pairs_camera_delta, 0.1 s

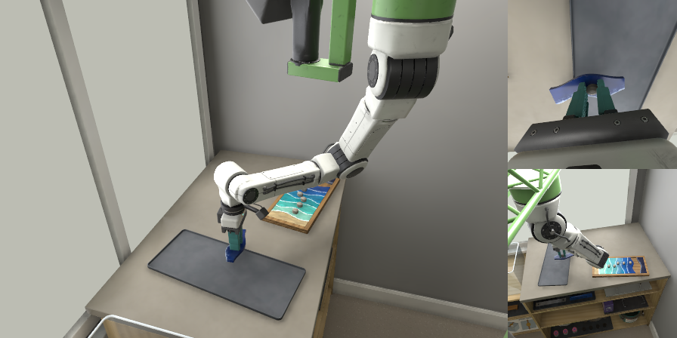R -52 217 1087, 3 86 51, -23 50 -84, 21. Base. Camera 802, -4 -86 -50

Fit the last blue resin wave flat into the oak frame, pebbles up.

position x=+33 y=-24 z=+37 rotation rx=-0.3 ry=-6.9 rz=-4.0 grip=-9 | base forward=+0 left=+0 turn_left=+0.0
